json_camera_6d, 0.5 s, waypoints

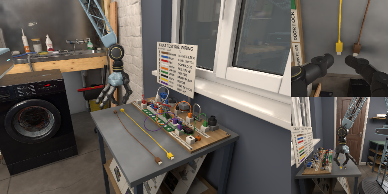R -143 24 1018, 2 94 35, -86 20 -46, 20, tips 0 -23 176, 30 122 159, 0 21 178, -30 125 157. Base. Camera 447, -2 -93 -36
{"arm": {"position": [-0.143, 0.024, 1.018], "rotation": [0.504, 0.294, -0.812, -0.863, 0.197, -0.465], "gripper": 0.020, "thumb": [0.000, -0.023, 0.176], "index": [0.030, 0.122, 0.159], "middle": [0.000, 0.021, 0.178], "ring": [-0.030, 0.125, 0.157]}, "base": [0.000, 0.000, 0.000]}

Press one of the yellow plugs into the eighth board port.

{"arm": {"position": [-0.132, 0.060, 1.015], "rotation": [0.517, 0.290, -0.805, -0.856, 0.201, -0.477], "gripper": 0.020, "thumb": [0.000, -0.023, 0.176], "index": [0.030, 0.125, 0.156], "middle": [0.000, 0.020, 0.177], "ring": [-0.030, 0.125, 0.157]}, "base": [0.000, 0.000, 0.000]}
